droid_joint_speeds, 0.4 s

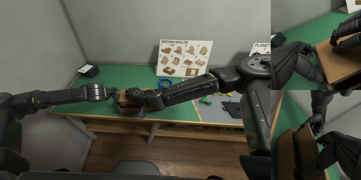R joints 103 29 -119 128 21 -47 78, 447 31 102, 35 11 -93, 54 79 29, 81, tips 11 -8 103, 18 85 105, 4 90 106, -10 90 102, -24 87 86. L joints 76 55 -89 130 41 -70 99, 467 123 83, 4 -32 -95, -98 -18 2, 71, tips 16 3 104, 20 -81 105, 3 -81 105, -11 -81 102, -23 -80 90. Torso joints 656. Base. Head 2 47. Camera 128 4 526, 68 2 -73, 4 -100 0

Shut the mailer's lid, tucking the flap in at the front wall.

[0.22, -0.20, -0.04, -0.09, 0.93, 0.06, -0.03, 0.05, 0.002, -0.007, -0.001, 0.001, 0.003, -0.002, 0.000, 0.000, 0.000, 0.000, 0.000, 0.000, 0.000, 0.000, 0.000, 0.05, 0.01, 0.04, 0.03, 0.08, -0.05, -0.02, 0.14, 0.000, 0.000, 0.000, 0.000, 0.000, 0.000, 0.000, 0.000, 0.000, 0.000, 0.000, 0.000, 0.000, 0.000, 0.000, 0.001, 0.000, 0.000, 0.000, 0.00, 0.00]
